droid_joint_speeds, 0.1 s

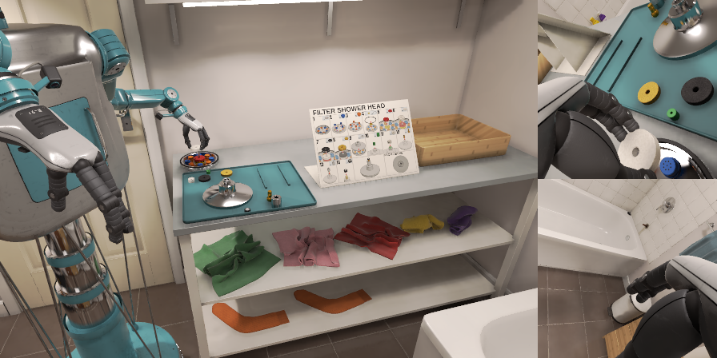R joints 66 32 -34 107 43 -109 39, 524 -216 1229, 0 0 -100, 100 0 0, 96, tips 15 -12 123, 21 106 124, 4 106 125. L joints -51 16 73 80 93 -67 -74, -33 625 902, 2 -1 -100, -98 -21 -1, 41, tips 15 -17 125, 24 -73 125, 7 -74 125. Torso joints 431. Base. Camera 898 -427 1465, -43 77 -47, 88 48 -3

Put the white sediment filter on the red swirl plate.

[-0.01, 0.01, 0.01, 0.00, 0.00, 0.01, -0.01, 0.00, 0.000, 0.000, 0.000, 0.000, 0.000, 0.000, 0.000, 0.000, 0.000, 0.15, 0.34, 0.08, -0.85, 0.11, -0.07, -0.43, 0.73, 0.000, 0.000, 0.000, 0.000, 0.000, 0.000, 0.000, 0.000, 0.000, 0.002, 0.000, 0.000, 0.00]
